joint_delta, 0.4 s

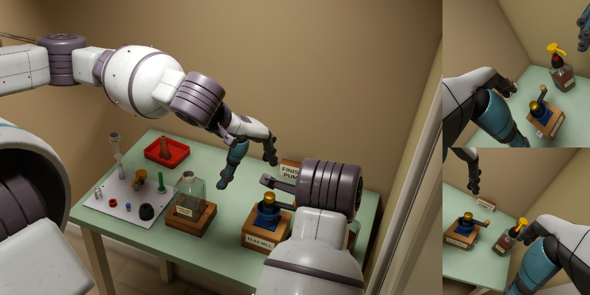R joints 4 48 29 131 53 -91 14, 484 -479 255, 0 0 -100, 100 0 0, 119, tips 21 -14 152, 30 130 154, 6 130 155. L joints 88 7 -84 108 40 -93 78, 561 -253 251, 0 1 -100, -96 30 0, 119, tips 21 14 151, 34 -129 154, 9 -130 155. Torso joints 540. Camera -101 -635 918, 65 44 -62, 57 -82 0

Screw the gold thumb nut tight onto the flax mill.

done
